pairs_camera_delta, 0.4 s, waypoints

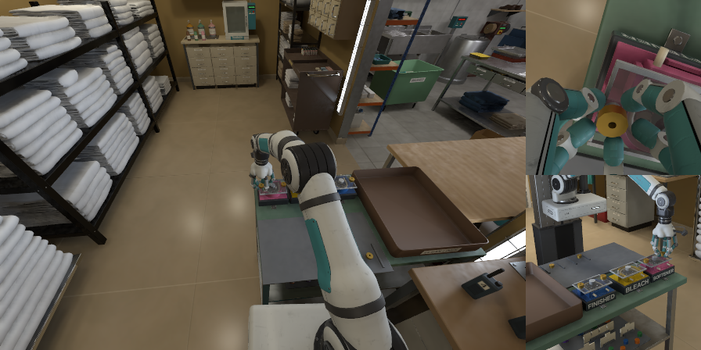R -6 49 996, 0 72 69, 87 35 -36, 33, tips 0 -24 146, 23 -7 146, 14 20 146, -14 20 147, -23 -8 147. Base. Camera 1673, 0 -72 -70

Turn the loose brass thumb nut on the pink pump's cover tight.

position x=+1 y=+0 z=+0 rotation rx=+0.0 ry=-34.9 rz=-33.8 thumb thumb_x=+0 thumb_y=+0 thumb_z=+0 index index_x=+1 index_y=+0 index_z=+0 middle middle_x=+0 middle_y=+0 middle_z=+0 ring ring_x=+0 ring_y=+0 ring_z=+0 little little_x=+0 little_y=+0 little_z=+0 | base forward=+0 left=+0 turn_left=+0.0
